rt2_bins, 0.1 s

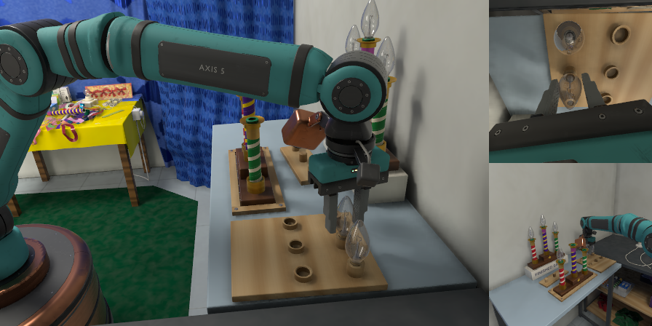R 924 -407 61, 0 1 -100, -99 -17 0, 38. Camera 739 -896 430, 5 89 -45, 99 -9 -6

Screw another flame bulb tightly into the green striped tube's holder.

0 128 128 128 127 128 128 171
